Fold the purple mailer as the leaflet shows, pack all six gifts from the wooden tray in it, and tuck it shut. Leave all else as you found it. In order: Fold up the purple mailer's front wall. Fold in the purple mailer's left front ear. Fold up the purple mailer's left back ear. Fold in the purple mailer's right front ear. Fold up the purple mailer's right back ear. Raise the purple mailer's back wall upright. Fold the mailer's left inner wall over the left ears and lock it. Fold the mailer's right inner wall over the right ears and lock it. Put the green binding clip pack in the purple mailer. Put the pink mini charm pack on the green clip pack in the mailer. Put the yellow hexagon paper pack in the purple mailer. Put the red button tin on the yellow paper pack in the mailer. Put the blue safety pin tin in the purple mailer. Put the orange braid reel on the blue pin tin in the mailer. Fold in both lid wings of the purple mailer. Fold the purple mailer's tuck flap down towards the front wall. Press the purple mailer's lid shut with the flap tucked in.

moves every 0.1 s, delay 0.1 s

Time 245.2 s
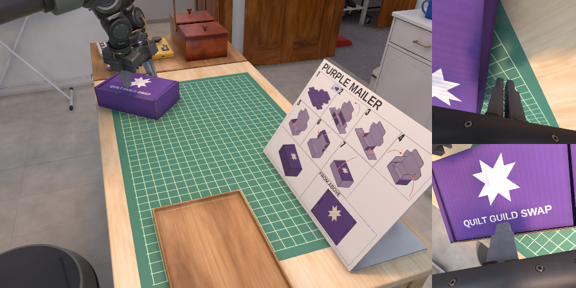C535 R430630519495597525592514462000e441536447 L444642558529595488540500592004e367556569

R532467484498505503500 L472455510e473466522
R543471480497507504540 L465461512501500502529e467471524
R547474477497508505533 L459467512e463476524
R545475478497507505535 L457469513500500502524e462478522
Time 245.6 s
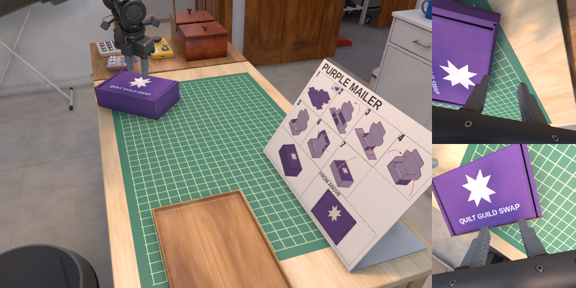C535 R444617512493597522588517455052e444527439 L432625562528595489540499592048e356544578

R539477481497506504500 L456471513500500503500e463481519
R531482484498505502500 L457472512500500503517
R519490490499503501500 L463476510
L470481508500501502500
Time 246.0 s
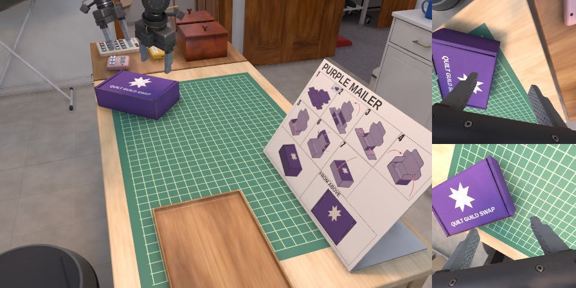C535 R458608505490597520583520447080e447523433 L415613567525596489539500592080e340536586

R501500500 L482489505
hold
L499500500500500501500
hold
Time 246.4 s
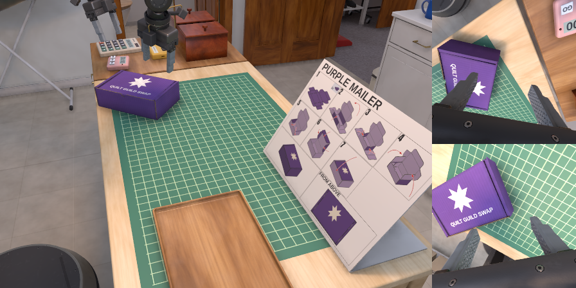C535 R459608505489597520583520447080e447522433 L409609569524596489540500592080e333533588

hold
hold
R499499500
R499499500
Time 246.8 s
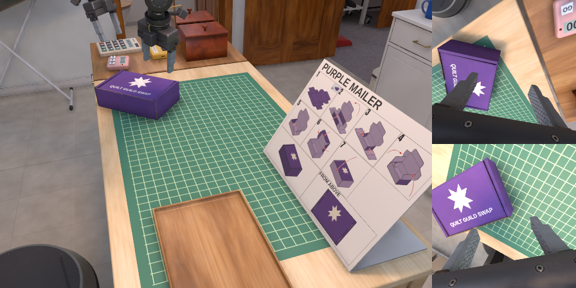C535 R459608505489597520583520447080e447522433 L409609569524597489540500592080e333533588

R499499499
hold
hold
L499499499
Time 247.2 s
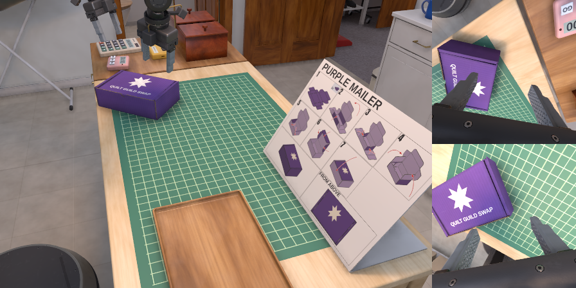C535 R459608505489597520583520447080e447522432 L409609569524597489540500592080e333533588

hold
hold
L500500500
hold
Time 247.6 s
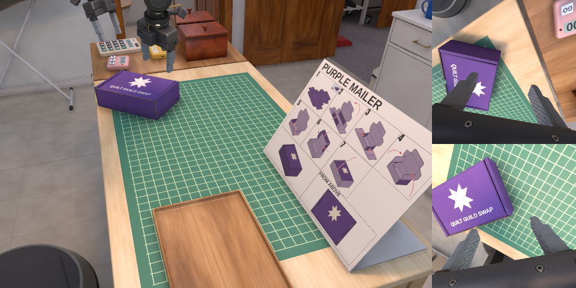C535 R459608505489597520583520447080e447522432 L409609568524597489540500592080e333533588

hold
L500500500
hold
hold
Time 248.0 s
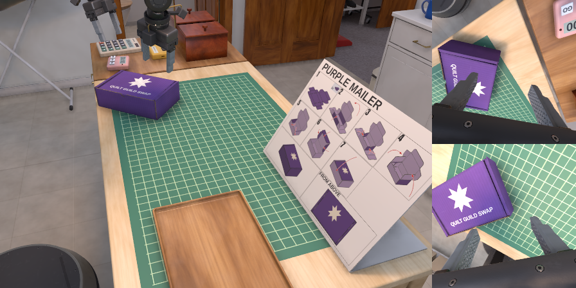C535 R459608505489597520583520447080e447522432 L409609569524597489540500592080e333533588

hold
hold
hold
hold
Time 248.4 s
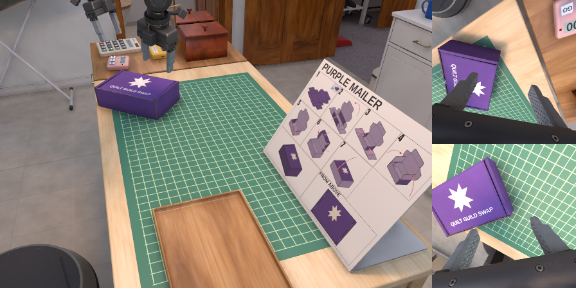C535 R459608505489597520583520447080e447522432 L409609569524597489540500592080e333533588

done
